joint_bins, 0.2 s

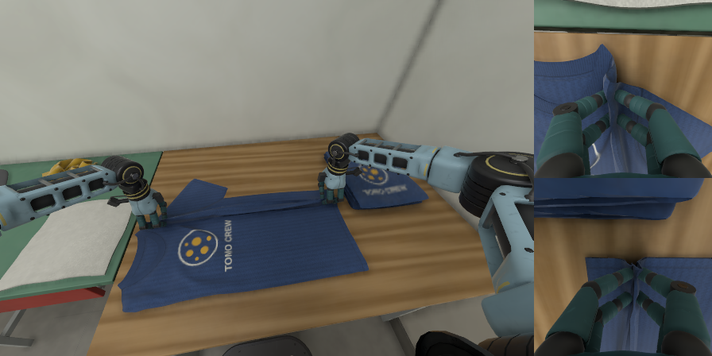R joints 89 47 -109 78 -87 71 30, 540 -293 30, -1 0 -100, -100 -2 1, 2, tips 19 6 128, 19 24 130, -19 22 129, -19 5 127. L joints 92 49 -113 84 -86 69 34, 525 293 30, 0 0 -100, 100 2 0, 0, tips 18 -4 128, 19 -21 130, -19 -19 129, -19 -2 127. Torso joints 673. Base. Camera 134 -11 576, 69 -10 -71, -14 -99 0

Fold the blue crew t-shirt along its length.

133 135 128 139 127 133 130 0 128 128 128 128 128 128 128 128 128 128 128 128 133 134 129 139 127 132 132 0 128 128 128 128 128 128 128 128 128 128 128 128 128 128 128 128
